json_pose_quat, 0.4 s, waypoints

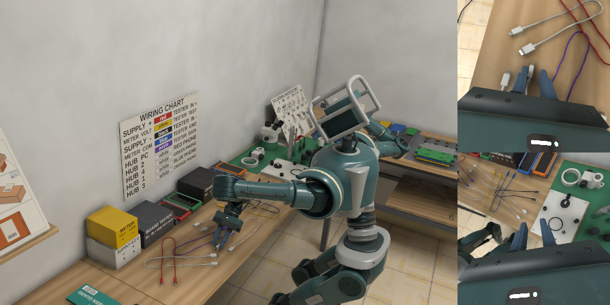R 292 -390 259, 54 39 -74, 59 -81 -1, 26. L 380 312 17, 2 68 -74, 100 -5 -1, 25. Base. Camera -373 1526 1087, 46 -78 -43, -85 -53 4
{"right": {"position": [0.292, -0.390, 0.259], "rotation": [0.113, -0.889, -0.287, -0.339], "gripper": 0.026}, "left": {"position": [0.380, 0.312, 0.017], "rotation": [0.254, -0.675, -0.642, -0.259], "gripper": 0.025}, "base": [0.000, 0.000, 0.000]}

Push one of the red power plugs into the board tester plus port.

{"left": {"position": [0.380, 0.309, 0.033], "rotation": [0.254, -0.676, -0.642, -0.259]}}
